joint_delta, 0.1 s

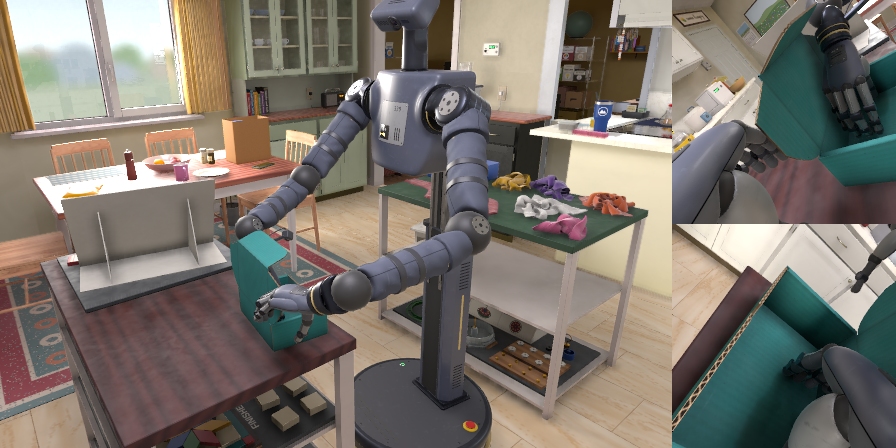R joints 44 -2 -51 49 64 -60 -64, 548 92 835, 5 2 -100, -1 100 2, 95, tips 15 -9 124, 21 101 126, 5 100 125, -13 101 122, -27 98 106. L joints 30 38 -18 61 102 -67 -81, 596 305 927, 21 -36 -91, -44 79 -41, 66, tips 15 -6 124, 21 -87 125, 4 -87 126, -12 -88 121, -27 -90 109. Torso joints 811. Base. Camera 901 1135 1468, -44 -83 -34, -88 47 -2

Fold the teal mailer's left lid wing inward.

R498495502475506508479496t500504501i500500500m499499501r500500500l499503498 L417529528597511551539499t500500500i500500500m500500500r500500500l500500500 B500500500
